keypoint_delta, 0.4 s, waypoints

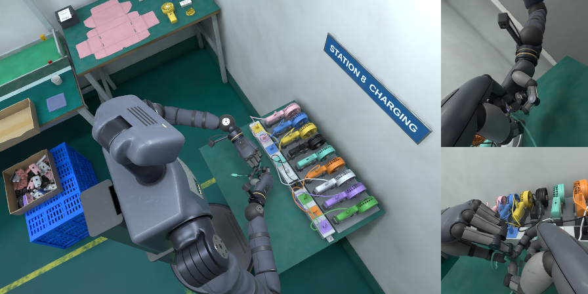R -3 1130 454, -38 55 75, 88 -3 47, 4, tips 18 33 107, 18 59 108, 7 45 63, -10 43 56, -22 42 51. L -8 1110 458, 39 81 -43, -38 57 73, 8, tips 15 -30 124, 16 -63 126, 6 -43 74, -10 -40 66, -22 -39 60. Base. Camera 1224, -12 88 45, 99 14 0

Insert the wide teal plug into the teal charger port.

R500500500504499502496500498t501515492i503485490m500499501r500500500l501499501 L499499499505496495499505507t500494501i501509500m500500500r500500500l500500500
